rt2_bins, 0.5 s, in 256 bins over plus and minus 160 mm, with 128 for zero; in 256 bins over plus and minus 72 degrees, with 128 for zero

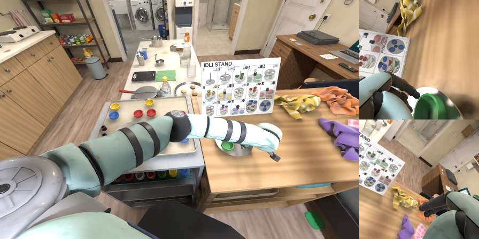R 393 -368 529, 0 0 -100, 100 0 0, 81, tips 13 -10 103, 18 89 104, 3 89 105. L 520 -122 47, 6 24 -97, -97 25 0, 43, tips 12 -1 105, 13 -78 105, 6 -36 62. Base. Head 22 45. Camera 100 28 577, 61 26 -74, 37 -93 -3

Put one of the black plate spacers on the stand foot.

0 128 128 128 128 128 128 0 128 128 128 128 128 128 128 128 128 165 143 186 120 130 124 171 128 119 128 128 134 128 128 128 128 128 128 128 128 128
